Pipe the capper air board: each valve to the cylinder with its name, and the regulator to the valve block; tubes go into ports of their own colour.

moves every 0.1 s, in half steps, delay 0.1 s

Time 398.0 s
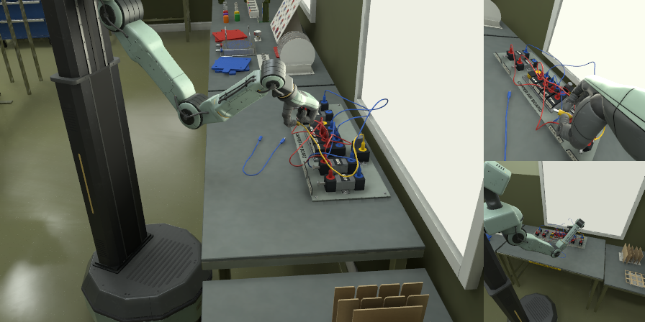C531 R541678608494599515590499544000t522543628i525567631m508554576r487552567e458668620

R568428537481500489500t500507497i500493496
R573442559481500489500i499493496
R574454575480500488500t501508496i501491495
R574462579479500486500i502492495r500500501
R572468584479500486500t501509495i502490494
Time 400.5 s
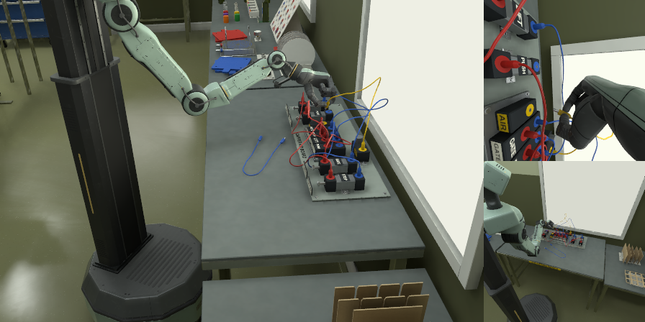C531 R576695674540567438588492548000t523543628i525567631m508554576r487552567e449682670

R500534500t501513493i503487492
R498518501t501510496i502490495m500500499r500500499
Rt500507497i500492496
Rt501508496
hold
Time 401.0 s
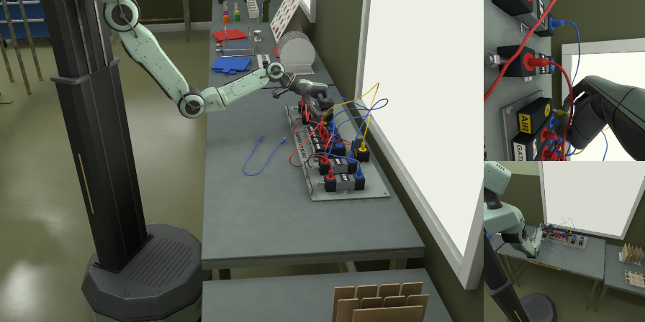C531 R575704674540566436588493548000t522543629i525567631m508554575r487552567e446683670

hold
hold
hold
R500502500499500498500
R500510500489502492500
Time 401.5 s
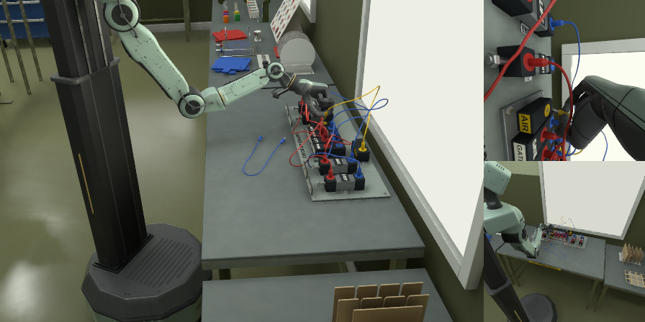C531 R575704674541565436587492548000t522543629i524567631m508554575r487552567e446683670

R497516499478502489500t501507497i502493496r500500501
R496518502485500492500
R497514504494500496500t501506497
R499508503
R497504504i500494497
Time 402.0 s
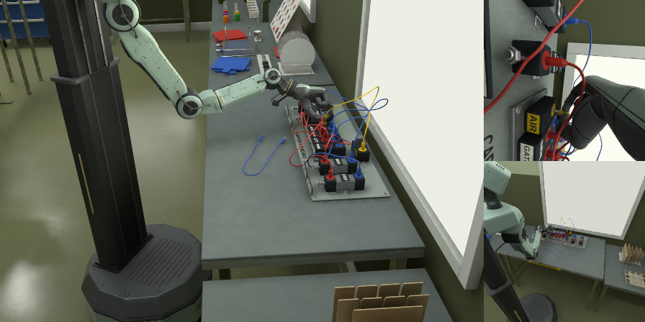C531 R575707674544556429588492548000t522543629i526567631m508554575r487552567e443685671

R496502506t501507497i501493496m500500501
R496502509t501508496i501492495
R496502509t501510496i501491495
R495502507t501511495i501490494
R497502504t502512494i502488493
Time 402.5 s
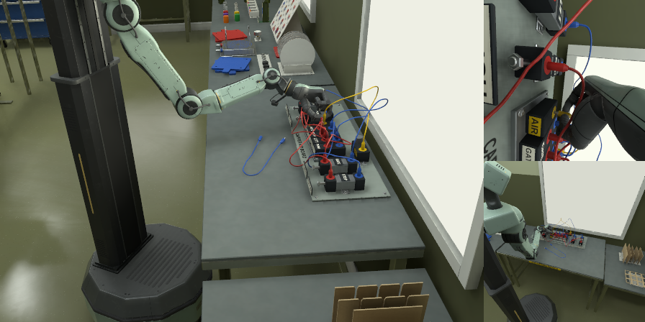C531 R574707676544556429587492548000t521543629i524568631m508554576r487552567e443685672

R499502503
hold
hold
hold
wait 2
R498502501499500498500t503515492i503485491
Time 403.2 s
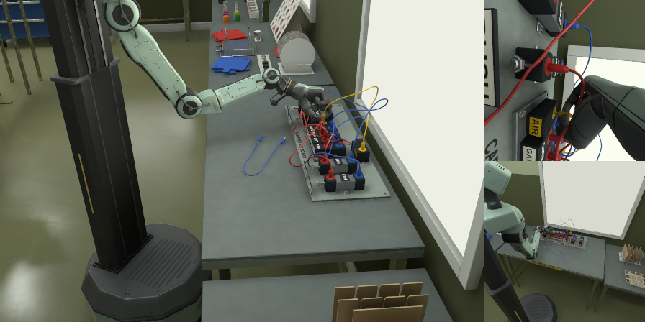C531 R574707676544556429587492548000t521543629i524567632m508554576r487552567e443685672

R498502501496500497500t505523486i505478485m500500501r500499501
R496508502t506528482i506473480
R496514500499500498500
R496518500501500497500i506472479m500500499r500501499
R496522500503500496500t506528482
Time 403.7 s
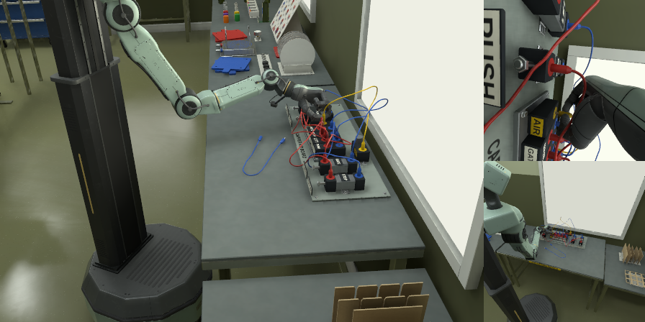C531 R573708676545554428587491548000t520544629i525568632m508554577r487551568e442685672

R497516499
hold
hold
hold
hold
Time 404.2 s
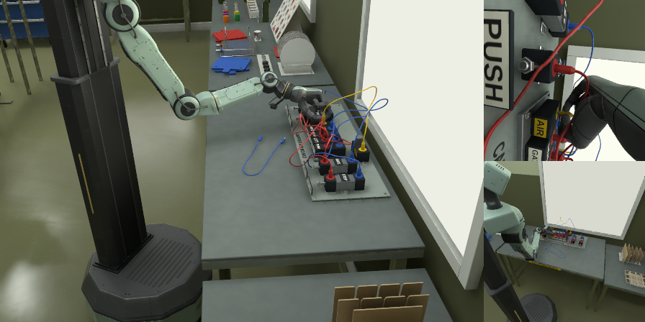C531 R573709676546553429587489548000t519545629i524568633m508554576r487552567e441686671

R496524497502500499500
R493532495503500496500
R490542494504500498500
R493548495504500498500
R493542495
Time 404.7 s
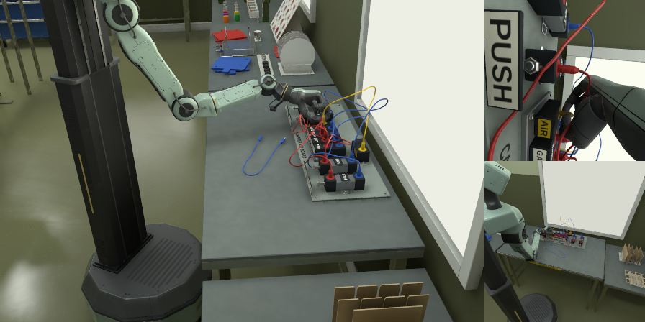C531 R573711676548553430587484548000t518546628i524569633m508554576r487552567e439686671

R493538495498500505500
R499520498495502512500i507469477
R503506501492502515500
R503504501
hold
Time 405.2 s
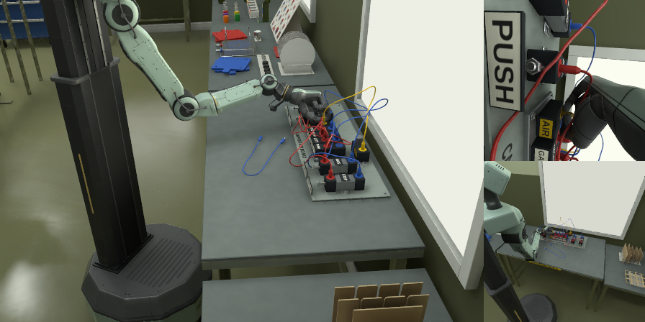C531 R573711676546554429587488547000t517546628i524569633m508554576r487552567e441686671

hold
R500500500
R502496499i507470477
Rt507519488i505478484m500499503r500499503
Rt505503497i501494493m500498508r500497508
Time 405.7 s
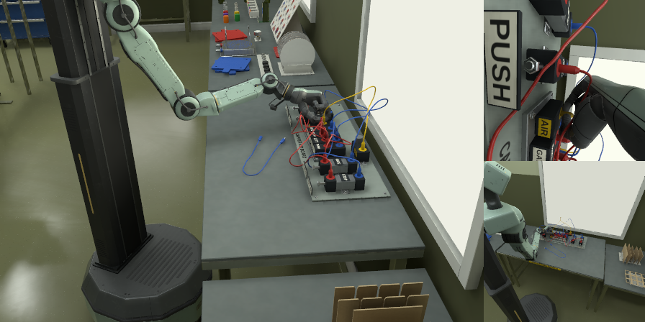C531 R573711676545554429587490548000t518546628i524569633m508554576r487552567e441686671

Rt504491501i499506497m500499508r500498507
Rt504490501i499508498m500500507r500498508
Rt502490501i499509499m500500503r500499506
Rt500496500i499504500m500500503
Rm499500504
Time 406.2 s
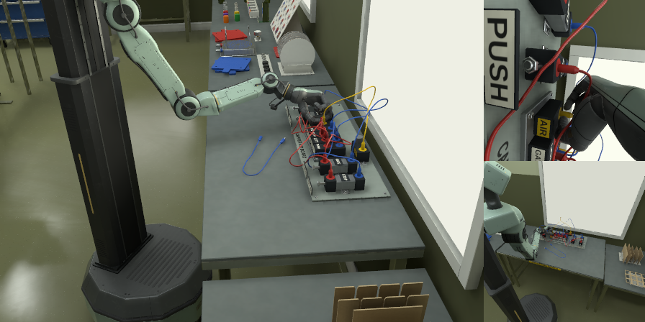C531 R573711676545554429587490548009t523536629i524576630m508553586r487548578e441686671

R497496504t500501500i500499501
R488480515
R476460523503502501500m500500501
R465428507519510502500
R457406482538520503500
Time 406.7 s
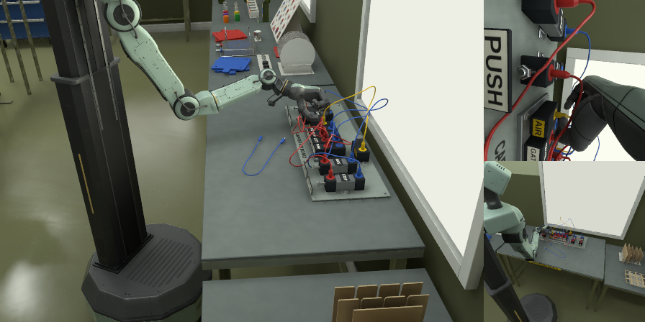C531 R571706679545555429588490547009t522536629i523577631m508552589r487548580e440686672

R443412464549528504500
R430432455557534507500
R418458459562536507500
R412482464562536507500
R409502468562536507500
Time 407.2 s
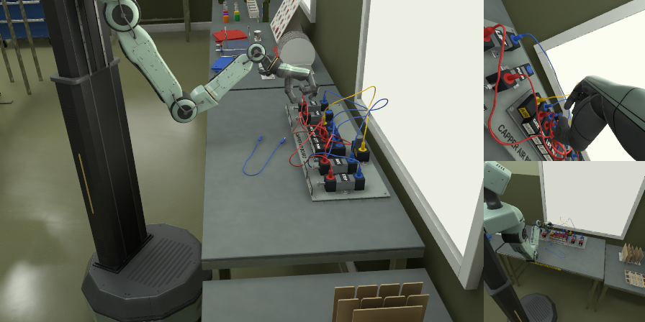C531 R553687672527584454596478515009t522536629i523577631m508552590r487548580e438688668

R411518467562536507500
R420542462560534508500
R432566459560534508500
R454588454557534507500
R475600456552530505500
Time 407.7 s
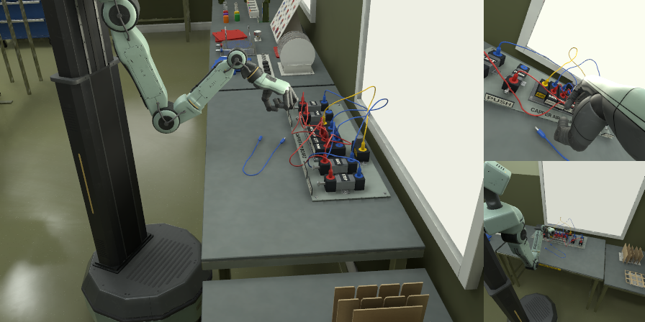C531 R530696664515599503595486473009t522536629i523577631m508552590r487548580e421694659

R495590469536520504500
R508568480519510502500
R512544489507504501500
R509526495
R505510497
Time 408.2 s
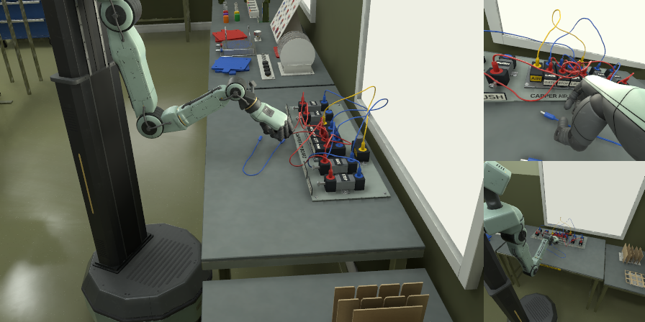C531 R528717658514594530590500456009t522536629i523577631m508552590r487548580e411695656

hold
hold
hold
R509522522
R519542542
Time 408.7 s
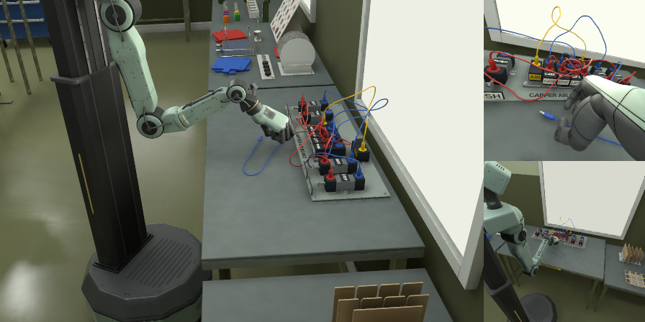C531 R529719658514595529590500455009t522536629i523577631m508552590r487548580e411695656

R516544532500502500500
R507536514
R502520504
R499506498
hold
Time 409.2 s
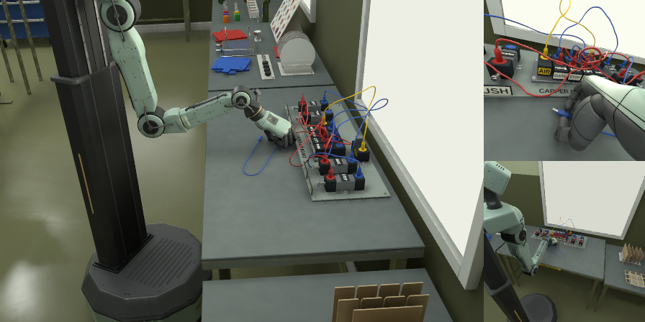C531 R532727664515595529589500455009t523536628i523577630m508552590r487548580e411695657

Ri500498500
Rt499504500i500495500
hold
Ri500495500
Ri501495500
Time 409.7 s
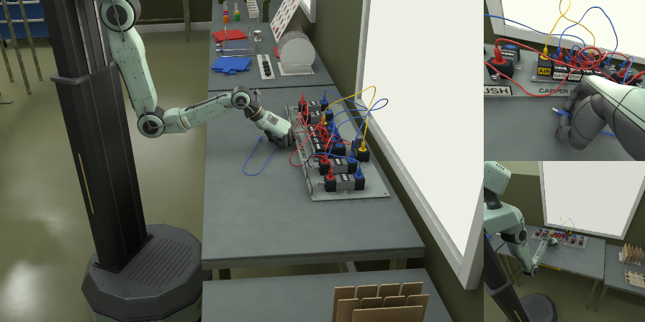C531 R532727664515595529589500455004t523539628i524572631m508552590r487548580e411695657

Ri501495500
Rt500502500i501495500
Rt500499500i500500499
Rt500501499i500499498m500500498r500500498
Rt500503499i500497498m500499496r500500496
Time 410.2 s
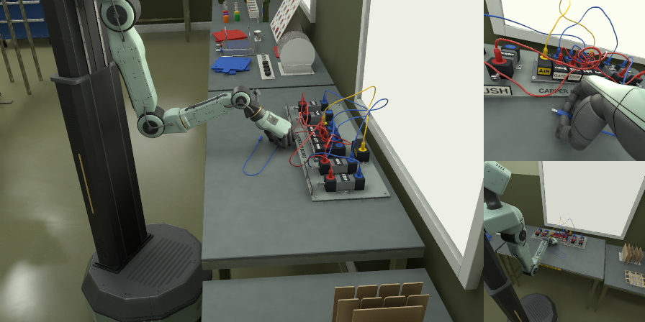C531 R532727664515595529589500455001t523540628i525568630m508552590r487548580e411695657

Rt500504499i500495498
R499494498t500505499m500500496r500500496
R498486496t500505499i501495499m500500496r500500497
R495476491t500503499i500497499m500500496r500500497
R492472484t500502500i500498500m500500496r500501497
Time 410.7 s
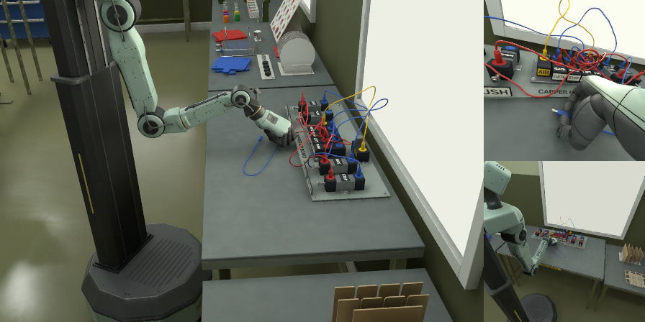C531 R532725663515595529589500455000t522541628i525567630m508552583r487548574e411695656

R489472479
R489474479m500501498r500501498
R493484486m500501500r500501500
hold
hold
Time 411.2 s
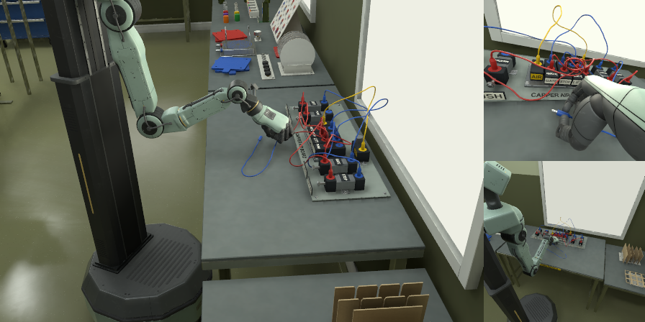C531 R529719659515595529589500455000t522541629i524567631m508553580r487550571e411695656

hold
R499478516t501504498i501496497
R500454536497498499500t501507497i501494496m500500499r500500499
R503428555487490500500t501508496i501493496m500501497r500501497
R505412567475484499500t502509496i502492496
R516408575467478497500t502510495i502490495m500501497r500501498
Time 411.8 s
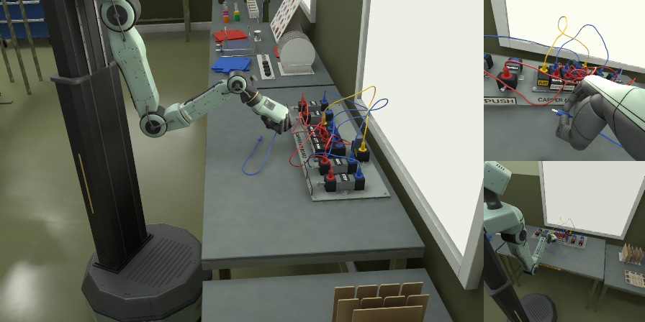C531 R529710666514596525591498458000t522542628i525567630m508553579r487551570e415695657

R530414577461472498500t502512494i502489494r500501499
R554430571454468499500t502513493i502488493r500500499
R578448566450466499500t502512494i502489494
R595468559449466497500t502513493i503488493
R604482550448466495500t502515493i503487492
